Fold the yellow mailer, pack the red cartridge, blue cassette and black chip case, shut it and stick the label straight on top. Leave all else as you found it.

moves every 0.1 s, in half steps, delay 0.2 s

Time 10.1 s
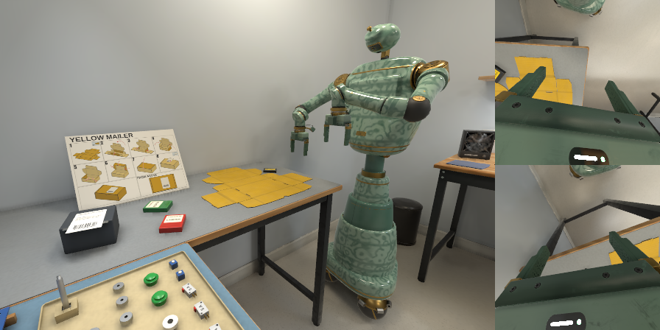C514 R576570588500600499544500410110e593510659 L603543514501600500545500411110e655503468

hold
B501503498
B502512492
B505524484
R503498494 L503500494 B508535476
B510545469
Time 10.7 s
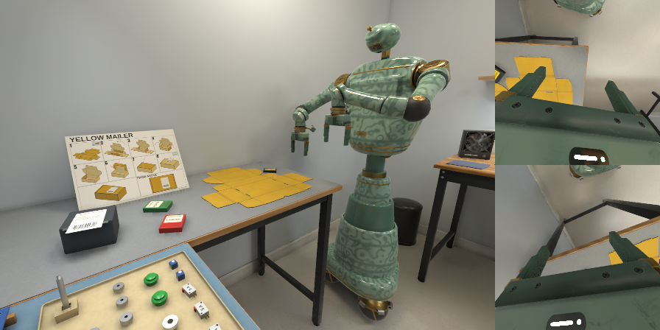C514 R578570586500600499542499409110e597510656 L602543512501600499542499409110e653503463

B511552464
B513557461
B514559460
B514560459
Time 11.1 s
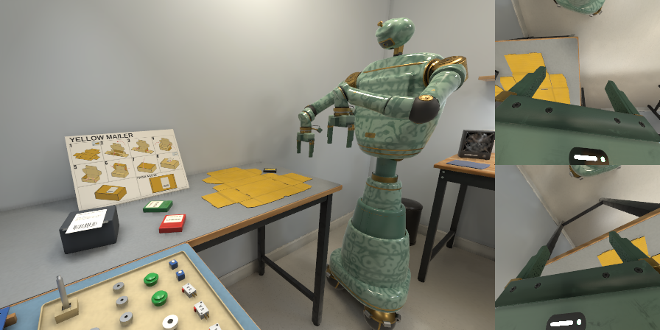C514 R584569575500600499532499405110e610510643 L601543498500600500533499406110e647503445

B513557461
B512552464
B510545469
B507536475
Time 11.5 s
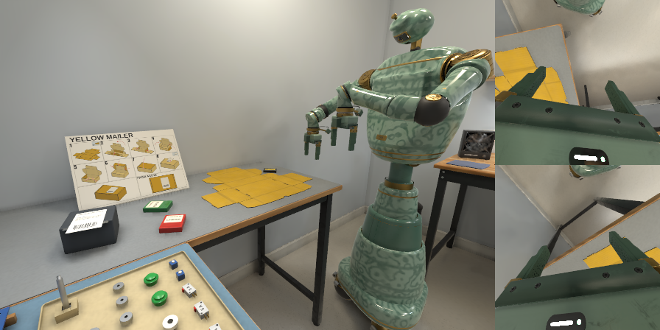C514 R590569561500600500520500402110e624510626 L597543483500600500521500402110e637503426

B505526483
B503514491
B501505496
B502504495
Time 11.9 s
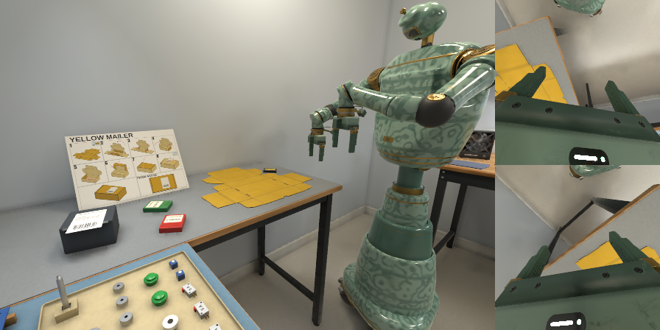C514 R592569554500600500515500401110e630510617 L595543476500600500516500401110e631503417

B506510490
B509516484
B512522478
B514527472
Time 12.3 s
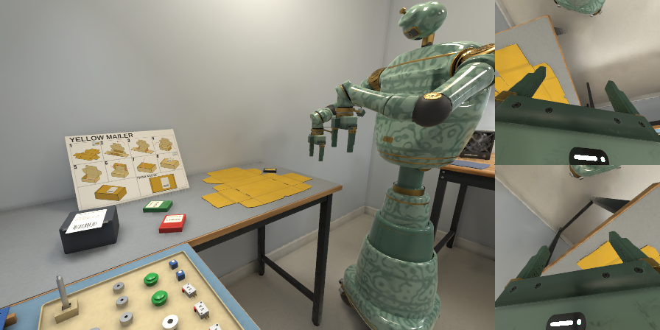C514 R592570554500600499512499401110e632510615 L593543476500600500513499401110e627503415

B517531467
B520535463
B523539459
B525543455
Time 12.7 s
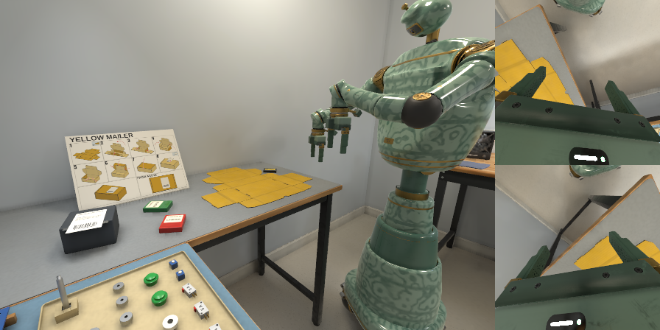C514 R591569549499600499502499400110e636510606 L584543472500600499503499400110e612503407

B526546452
B528549449
B529550446
B530552444
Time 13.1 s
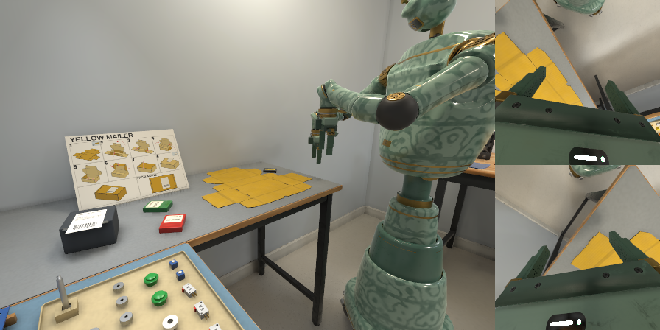C514 R589569542499600500487500401110e642510592 L571543466500600500488500401110e589503399

B531553444
B532554444
B532553444
B531553444
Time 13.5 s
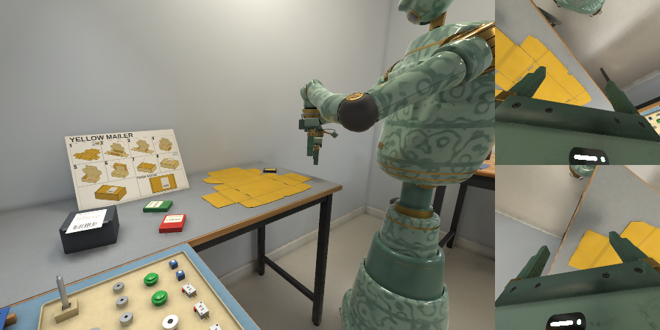C514 R585569535499600500471500404110e646510575 L554543463500600500472500404110e560503394

B530552445
B529550447
B527547450
B526545453
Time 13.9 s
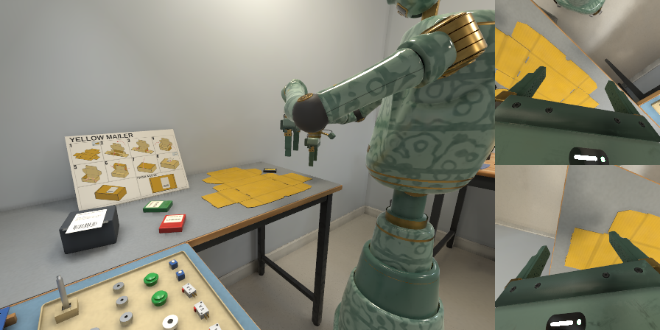C514 R580569528499600500455500411110e647510558 L537543463500600500456500410110e532503393

B524542456
B522538460
B519534464
B516529469
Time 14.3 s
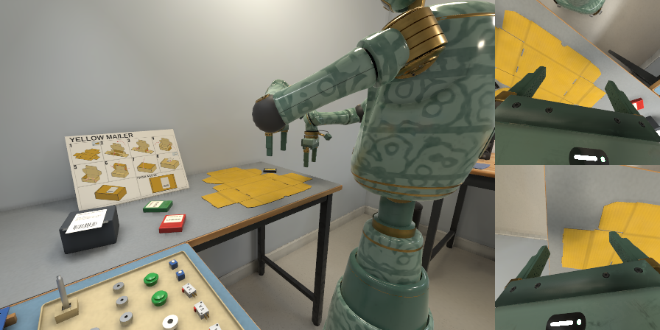C514 R575569524499600500443500418110e645510544 L524543465500600499444500417110e509503397

B513524474
B511520480
B508515485
B505509491
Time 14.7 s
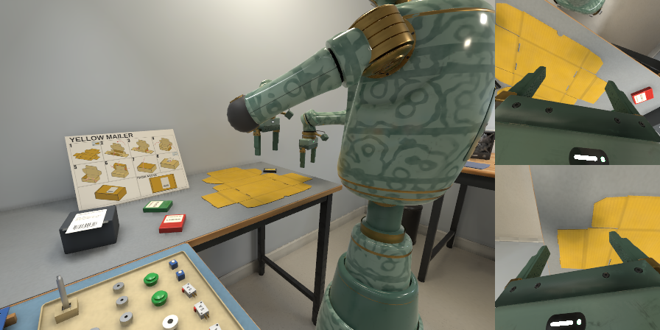C514 R572570522499600500437500423110e643510536 L516543467500600499437500422110e496503400

hold
hold
hold
hold
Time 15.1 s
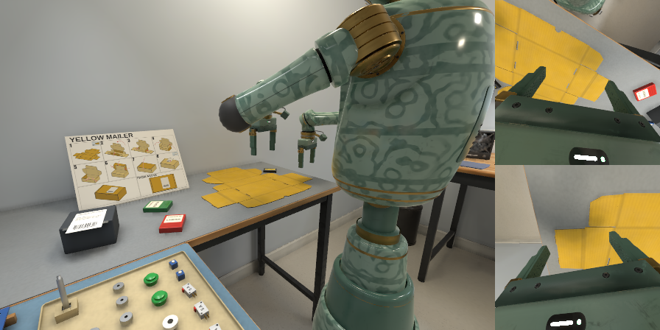C514 R571570521499600500435500424110e643510534 L514543468500600499436500423110e493503401

hold
hold
hold
R482482504500504500489 L479500508500504500489
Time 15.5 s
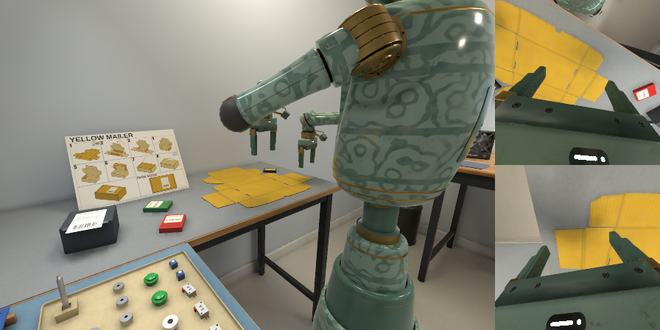C514 R571570521499600500435500424110e643510534 L514543467500600499436500423110e493503401

R459462510500508500470 L452502517500510500470
R438446514500514500500 L425502525500514500500
R426434519500516500481 L409504531502516500481e511508515
R420428520500516500500 L404502535502518500500e516508526
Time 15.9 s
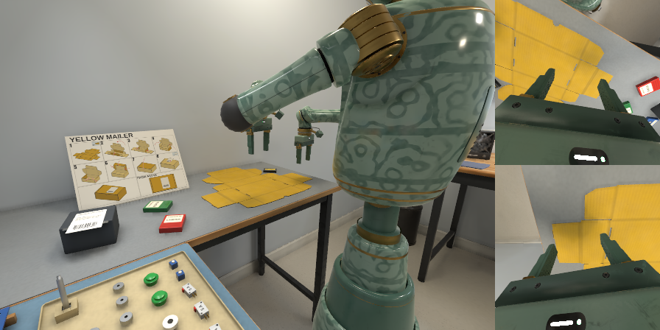C514 R563562523499600500431500428080e635508536 L505544471500600499431500427080e493503402

R422428519500518500489 L406502535502518502489
R436440516500514500500 L421502529502514502500
R455456512500510500500 L442502520502510502500
R475476506502506500500 L469500511502506502500
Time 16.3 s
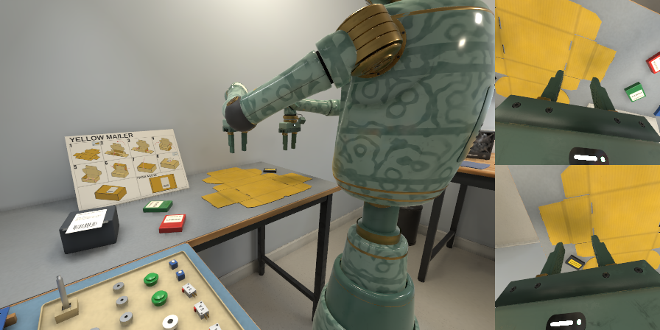C514 R547548528500600500423500437050e619500537 L485545478501600500423501436050e496503409

hold
hold
L500498498500500502500
hold
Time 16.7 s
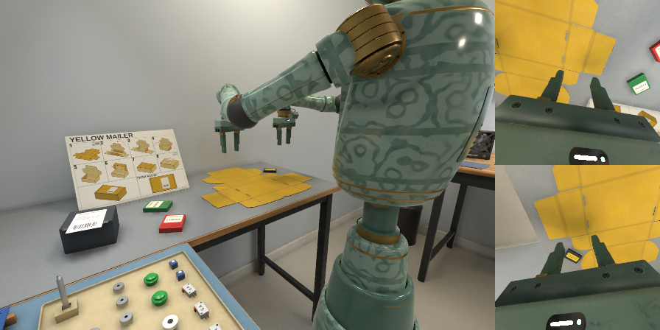C514 R544545528500600500421500439050e615498537 L481545479501600500421501438050e497502410

L500500500
R500510500e501490510 L500510500e490498497
R502526500e500486520 L502528500e479504492
R502540500498500500500e500496522 L500542500e475514492
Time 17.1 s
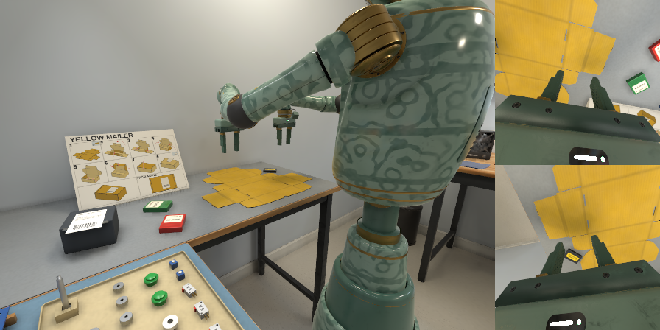C514 R544546528500600500421500439050e615497538 L481546479500600500421500439050e496502410

R500548500e496506518 L498548500e476518494
R500544500e497510514 L500544500e478518494
R500534498e497508514 L500532498e478514496
R502518498e497498512 L502516498e482502496
